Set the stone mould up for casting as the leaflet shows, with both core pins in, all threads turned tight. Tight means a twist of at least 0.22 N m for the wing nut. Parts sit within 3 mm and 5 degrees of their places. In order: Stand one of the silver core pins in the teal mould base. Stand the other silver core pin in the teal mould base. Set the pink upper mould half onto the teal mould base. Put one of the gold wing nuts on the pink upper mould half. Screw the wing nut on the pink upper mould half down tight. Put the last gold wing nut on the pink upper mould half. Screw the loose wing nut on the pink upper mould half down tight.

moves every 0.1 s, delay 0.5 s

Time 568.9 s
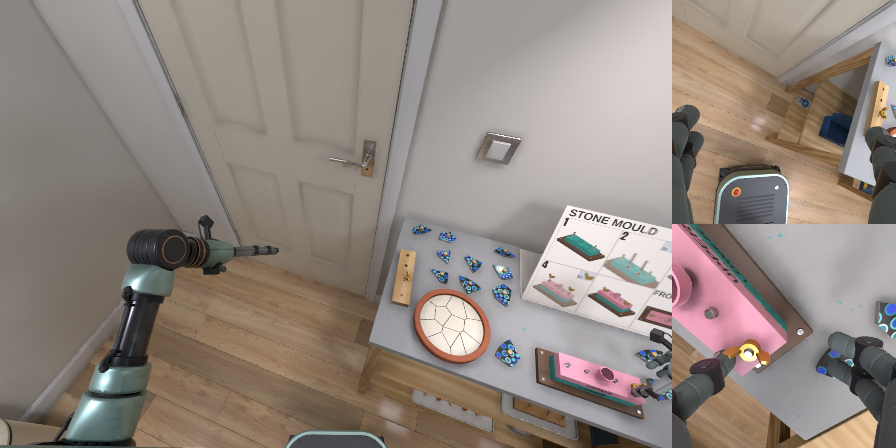C552 R679696294499600498585502553073t500452644i512542645m488543645e620599259 L443656352535583545592461501126t500575645i512426647m488426647e415629251

R494498513t500510496i500496494m500496494
R495498504t500513492i500488486m500488486
R497496495t500516486m500489486
R498490495502504500500t500515491i500501501m500500501
R498484499501502500500t500512497i500498502m500498502
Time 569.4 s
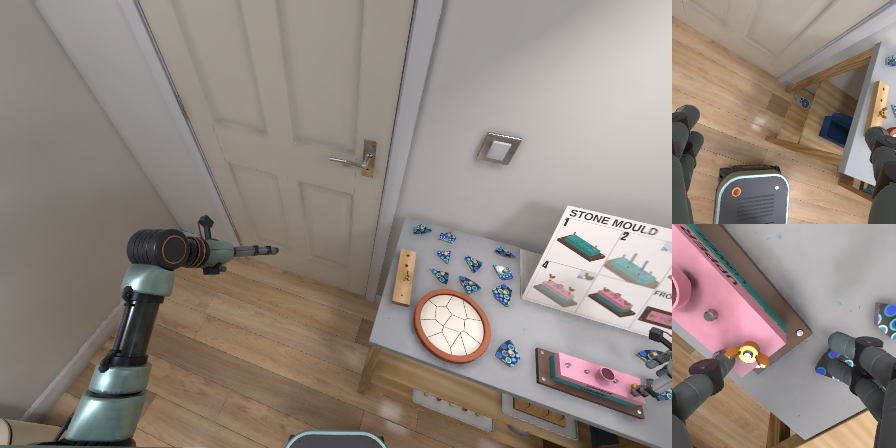C552 R679696294499600497585502553073t500452644i512542645m488543645e619599260 L443656352535583545592461501126t500575645i512426647m488426647e415629251

R492482503501492501500t500514498i500492500m500492500
R485482507502481501500t500516496i500484494m500484494
R469485516502475501500i500487494
R454489525502473501500t500490499i500504496m500504496
R446492530502475502500t500496499i500500498m500500498
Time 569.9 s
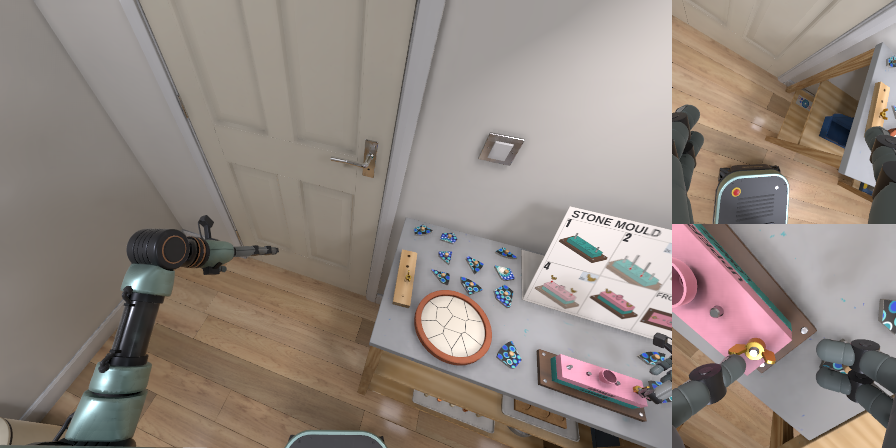C552 R679695291500600499586501552050t500465633i512532634m488532633e622598250 L443656352535583544592461501126t500575645i512426647m488426647e415629249

R445495532502477502500t500488501i500509500m500508499
R445497532502480501500t500494499i500506500m500506500
R445497532502482501500
R446498531502483501500t500497500m500503500
R446499531502484501500t500499500
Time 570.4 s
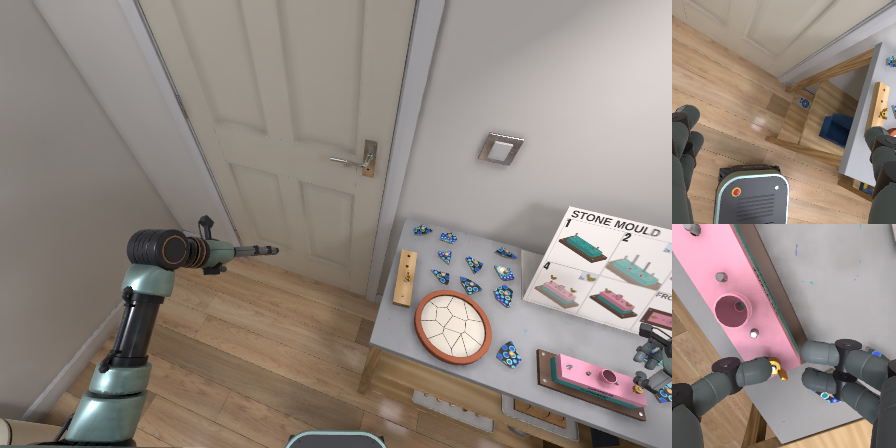C552 R667687298498600501564500577022t500481630i512521631m488521631e626594239 L443656352535583544592461501126t500575645i512426647m488426647e415629250

R445500531502484500500
R445501532502484500500
R446502532502485500500
R447502531502485500500
R446503531502484500500
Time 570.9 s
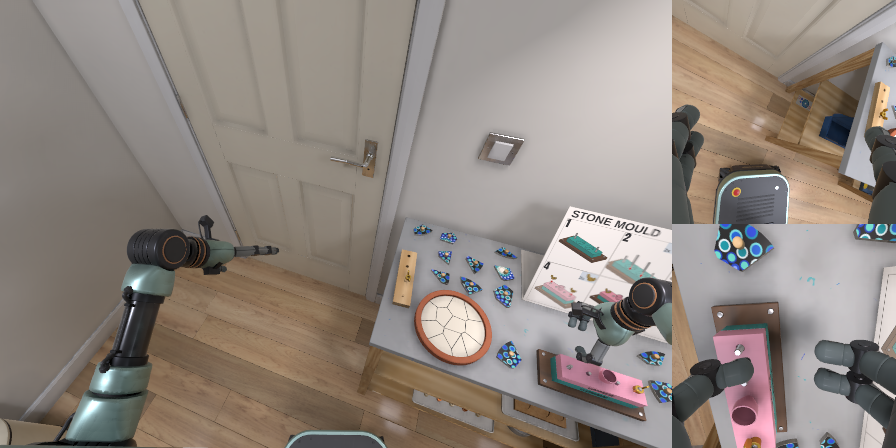C552 R638686315496600503532498595043t500469629i512530631m488530631e620603240 L443656351535583544592461501126t500575645i512426647m488426647e416629249

R446504530502484500500
R446506530502484500500
R446507531502484500500
R446508531502483500500
R447510531503482499500
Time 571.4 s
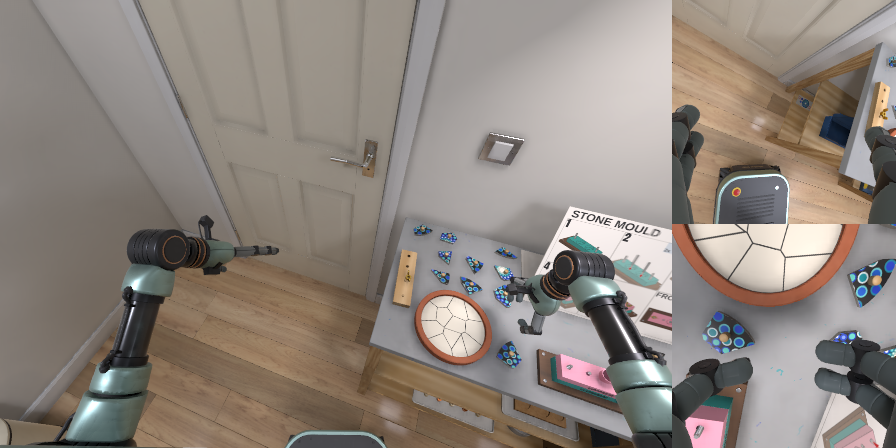C552 R609687333494600505504495600044t500469629i512530630m488530631e601618251 L443656351535583544592461501126t500575645i512426647m488426647e416629249

R447513531504480499500
R449515529503479500500
R456516525503479500500
R466517519504481499500
R478514512503485499500
